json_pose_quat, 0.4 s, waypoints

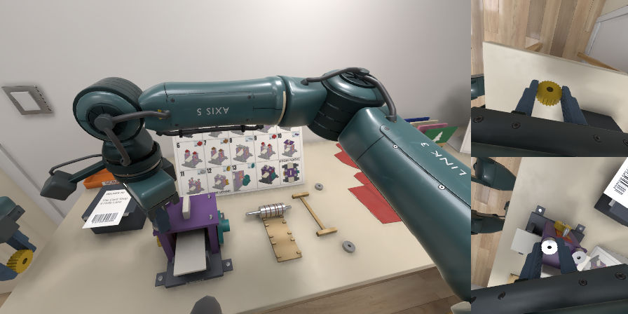R 330 100 1028, 0 1 -100, 77 64 1, 25. L 333 383 951, 1 0 -100, 100 5 1, 37. Base. Head -8 35. Camera 116 -12 1305, 81 -11 -57, -14 -99 0
{"right": {"position": [0.330, 0.100, 1.028], "rotation": [0.004, -0.422, -0.906, -0.006], "gripper": 0.025}, "left": {"position": [0.333, 0.383, 0.951], "rotation": [0.004, 0.688, 0.725, 0.003], "gripper": 0.037}, "base": [0.000, 0.000, 0.000], "head": [-0.139, 0.609]}

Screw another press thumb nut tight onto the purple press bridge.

{"right": {"position": [0.331, 0.100, 1.035], "rotation": [0.004, -0.498, -0.867, -0.007], "gripper": 0.000}, "left": {"position": [0.333, 0.384, 0.951], "gripper": 0.000}}
